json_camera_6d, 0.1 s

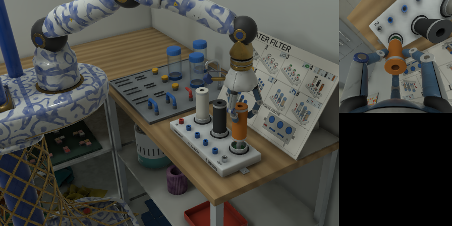R 201 2 1175, 6 85 52, 56 -46 69, 35, tips 0 -25 146, 21 13 146, -23 14 146. Base. Camera 782, -6 -85 -52
{"arm": {"position": [0.201, 0.002, 1.175], "rotation": [-0.828, -0.251, 0.501, 0.557, -0.462, 0.690], "gripper": 0.035, "thumb": [0.000, -0.025, 0.146], "index": [0.021, 0.013, 0.146], "middle": [-0.023, 0.014, 0.146]}, "base": [0.000, 0.000, 0.000]}

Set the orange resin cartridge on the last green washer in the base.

{"arm": {"position": [0.202, 0.004, 1.176], "rotation": [-0.828, -0.250, 0.502, 0.557, -0.462, 0.690], "gripper": 0.021, "thumb": [0.000, -0.005, 0.137], "index": [-0.003, -0.002, 0.132], "middle": [0.003, -0.001, 0.132]}, "base": [0.000, 0.000, 0.000]}
